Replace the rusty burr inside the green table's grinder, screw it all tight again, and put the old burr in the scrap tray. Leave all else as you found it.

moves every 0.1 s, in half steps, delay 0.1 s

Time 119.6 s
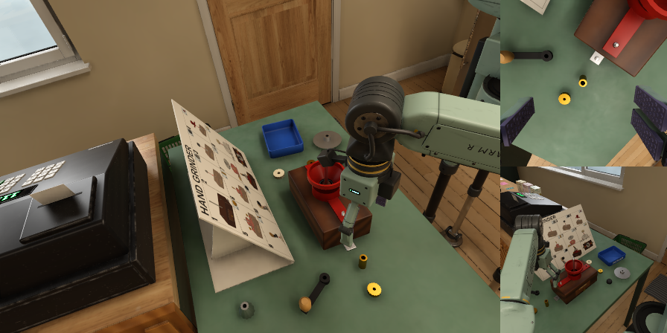C544 R531626341500600500558500581106e614588313

R474448593500432500500e435474527
R473470600502434499500e430486525
R472492603503436501500e423502520
R474530588500444500500e437512513
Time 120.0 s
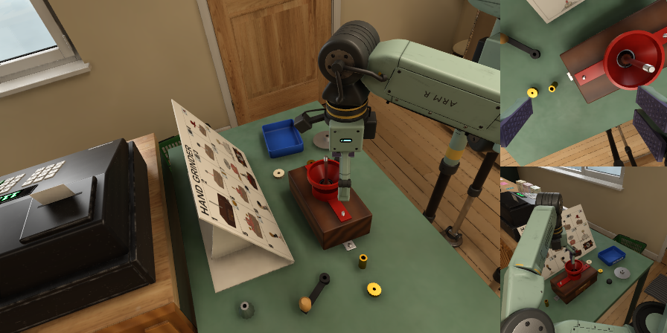C544 R526615360500600500513500599106e601583319

R480560572500452500500e446526504
R487576546503462501500e466534494
R494574523503472501500e486528489
R499558507500484500500e497518490
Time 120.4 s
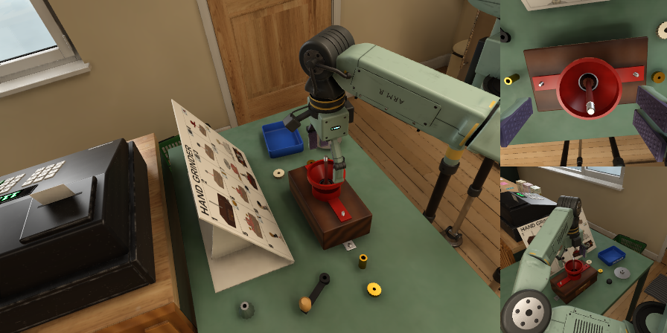C544 R522625375500600500477501597106e589587320

R501536502500494500500
R500518500
hold
hold
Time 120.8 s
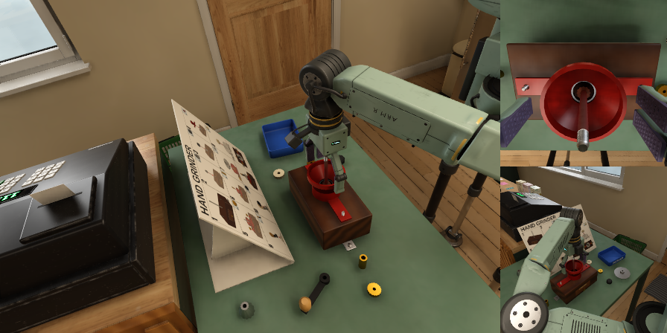C544 R522634376501600500470500595106e589589319

R500500500
R500500500501500502460
R500500500500500500460
R500500500500500500460
hold
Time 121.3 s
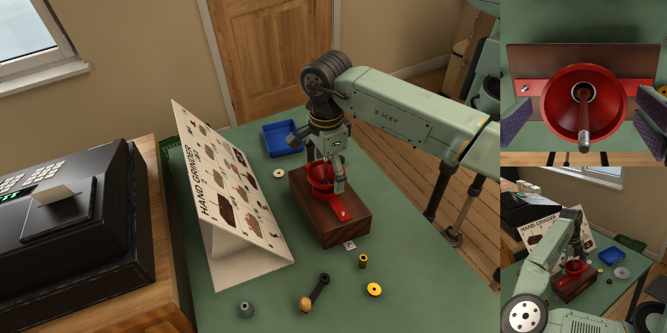C544 R522634376500600500470500595106e589590319

hold
R500500500500500500460
R500500500500500500460
R500500500500500500460
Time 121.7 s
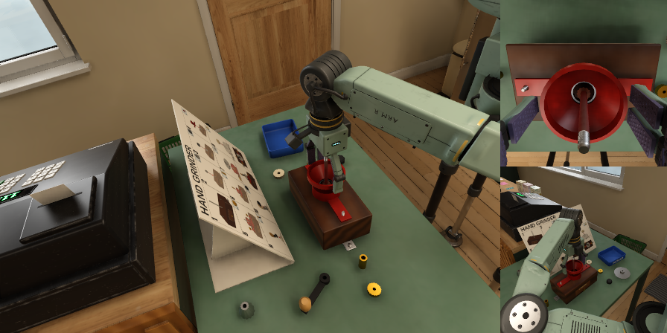C544 R522634376500600500470500595091e589590319

R500500500500500500460
R500500500500500500490
R500500500500500500490
R500500500500500500490
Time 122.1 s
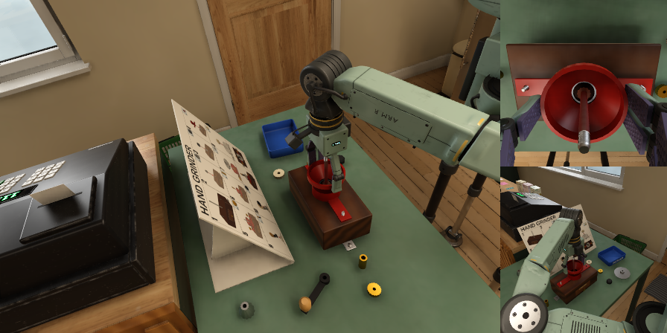C544 R522634376500600500470500595085e589590319

R500498500
R500484500
R500462500
R500432500
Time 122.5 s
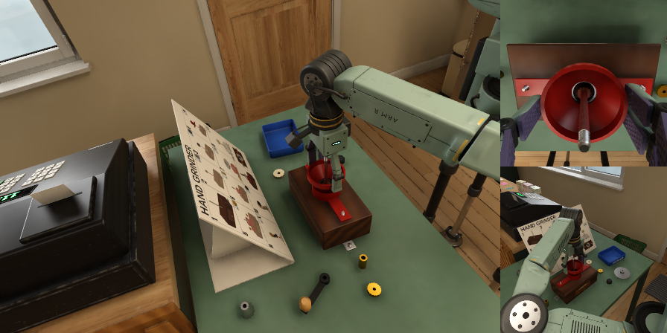C544 R522633376500600500470500595085e589589319

R500410500
R500394500
R500398500
R504412498
